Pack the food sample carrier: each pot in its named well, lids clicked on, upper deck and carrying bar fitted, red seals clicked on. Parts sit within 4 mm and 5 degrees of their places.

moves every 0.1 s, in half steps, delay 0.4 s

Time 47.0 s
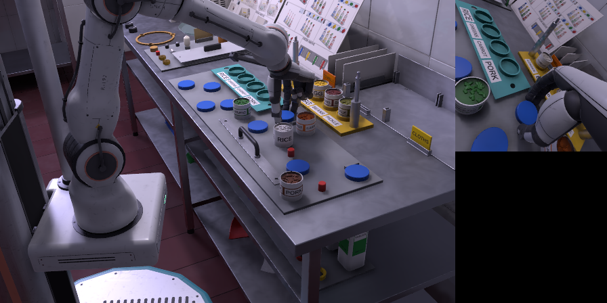C532 R532673579500600500552500586055t522529677i534605678m509606677r486557590l470556581e437562505

R500486500r500501496l500501497
R503472505500502500500m500498500
R506456513500506500500i500496500r499502498
R514446528500512500500
R524446550500520500500
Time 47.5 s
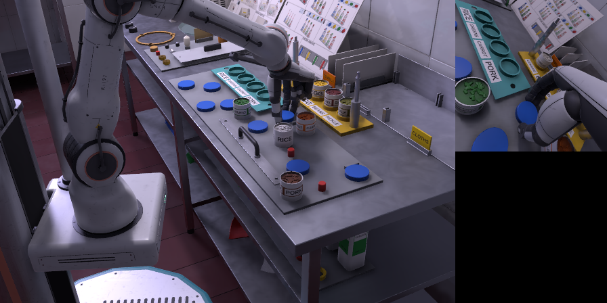C532 R532672579500600500552500586052t521530676i533604678m509604677r486558584l470558576e437562505

R533454567500526500500
R538466577501530498500
R541474582501532498500
R540482586501532498500
R541486587499532497500
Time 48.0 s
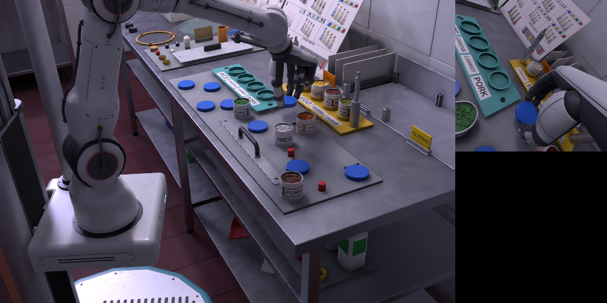C532 R535662586499600500559500580052t521530676i534604678m509604678r485560582l469558574e436562506

R541490587499534496500
R539494580501532496500
R532500569501526496500
R527504555501520496500
R514510534501512496500
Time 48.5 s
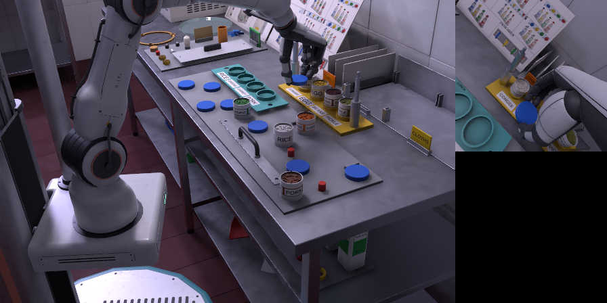C532 R546656608498600499580502560052t521530676i534603678m509604678r485560582l469558574e446569520

R507510517501506498500
hold
hold
R499496497501500496500
hold
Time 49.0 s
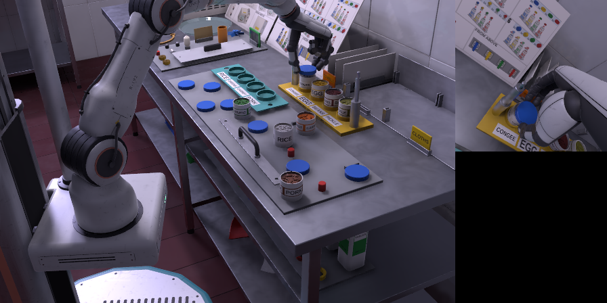C532 R555657626499600500592501540052t521530676i534603678m509604678r485560582l469558574e455580535

hold
R499498497
R499502497t501507499m500496499r500501499l500501499
R501508498i499495499r500501498
R500512500499500502500t501508499
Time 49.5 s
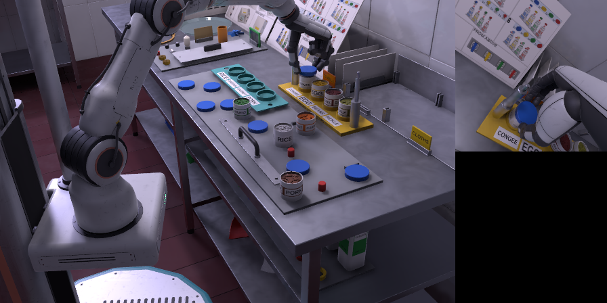C532 R555657626501600500592499539052t521530676i534603678m509604678r485560582l469558574e454580535

R498516499l500500499
R499518497t501507499
R499518497
R499514497t501515498i500492499m500494498r500500501l501499501
R499514497t502526495i499487498m499489497r500499502l501499502
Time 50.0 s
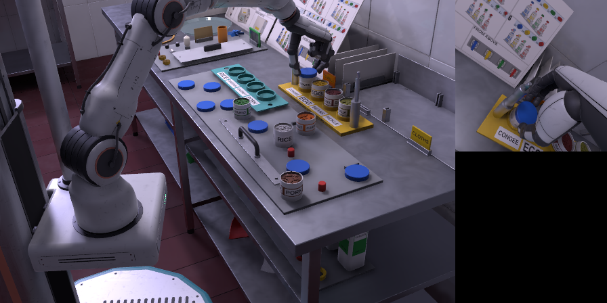C532 R556660626500600500592500539051t521530676i533603678m509603678r486561580l469559573e455580535

R499516497t503533492i498484497m499486496r500500501l501500501
R497518497r500501499l501501499
R497522497t503534491i498484496m500486496
R499524497r500501498l500500499
R499526497t503533491
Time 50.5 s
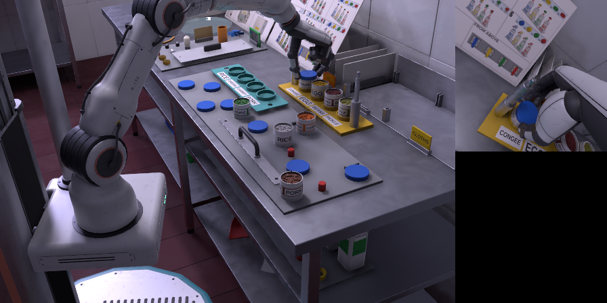C532 R556662627500600500592500539049t521531677i534602678m508601677r486560582l469558574e456581535

hold
hold
hold
R497516497t501517497i499492499m500493499
R497512497t500500501i500499500m500499500
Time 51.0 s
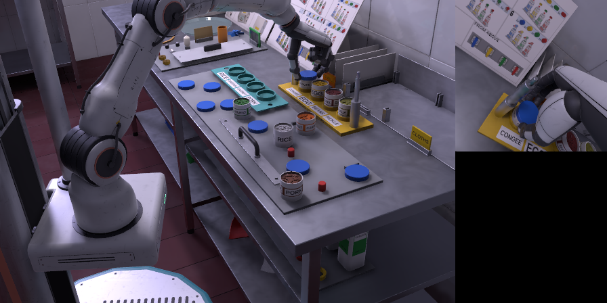C532 R556663627501600500592499539049t521531676i534601677m508601676r486561580l469559572e456581536

R497508497t500499500i500501500m500501500
R497506495t500499500i500502500m500502500
R497496497t500499500i500502500m500502500
R497486497t500501500i500499500m500499500
R496468494t500495500i500505500m500505500r500499502l500499502
R490454484502496501500i499506500m500506501r500500505l500500504
R472454462502484501500m501506501r500497508l501499504
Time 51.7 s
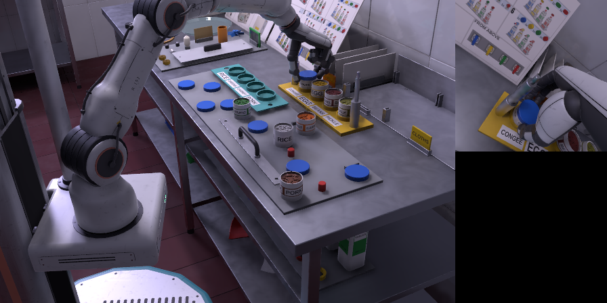C532 R556664626500600500592500539054t521528677i534604678m508604677r486561580l469559572e456581536

R455466437500476500500m501502501r500499504l502496505
R445484423500472500500r500496506l501497505
R440500418500468500500r500498507l500500504
R439510415499466502500r500498504l500501504
R441508416499468502500r500500503
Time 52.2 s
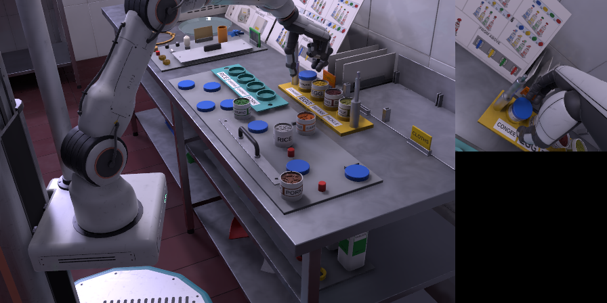C532 R550655619500600500588500548065t521523677i533610678m509610678r486559587l469557578e450573527

R441508416499468502500l501500502
R439508415499468504500r500501501l501499502
R440508418499468504500
R440510418499468504500
R441510416499468504500
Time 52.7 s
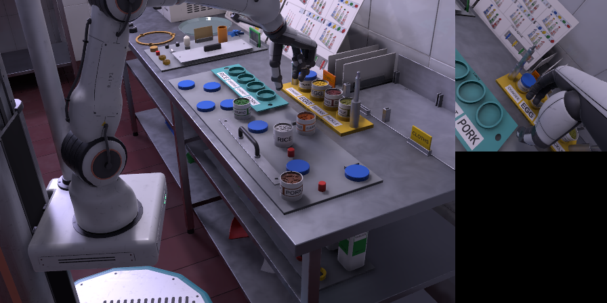C532 R534657597502600500569499572065t521523677i533610678m509610678r486556593l469556583e435562509

R441512416499468504500
R445522423499470504500
R453532437499476504500
R471538459499484504500
R487534481
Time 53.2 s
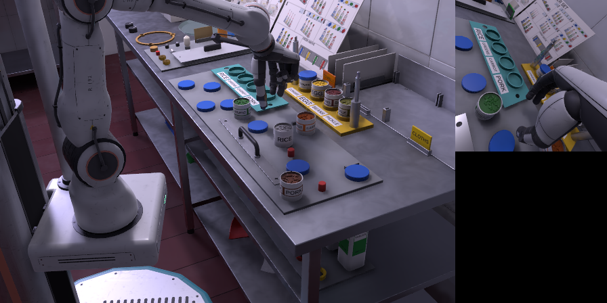C532 R519660575502600501545499589065t521523677i533610678m509610678r486557594l470555585e422559497

R496522494
R499508497
hold
hold
R499510497
